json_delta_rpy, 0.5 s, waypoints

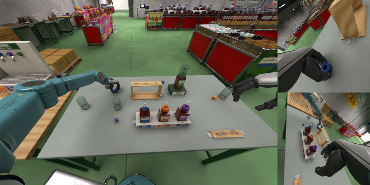R 437 -311 1093, 0 0 -100, 57 82 0, 44, tips 14 17 124, 24 76 125, 6 76 126. L 662 321 817, 0 0 -100, -93 36 0, 29, tips 15 -24 125, 24 -68 126, 6 -68 125. Base. Head 12 45. Camera 158 17 1341, 70 15 -70, 21 -98 0

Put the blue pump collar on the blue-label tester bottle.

{"right": {"thumb": {"thumb_x": 0.2, "thumb_y": 0.1, "thumb_z": 0.0}, "index": {"index_x": 0.6, "index_y": 0.0, "index_z": 0.0}}, "left": {"position": {"x": 0.0, "y": -0.4, "z": 20.8}, "grip": 0.14, "thumb": {"thumb_x": 1.9, "thumb_y": -16.9, "thumb_z": -3.8}, "index": {"index_x": -1.0, "index_y": 10.0, "index_z": -2.0}, "middle": {"middle_x": 0.0, "middle_y": 7.0, "middle_z": -2.0}}, "base": {"forward": 0.1, "left": 0.0, "turn_left": 0.0}}
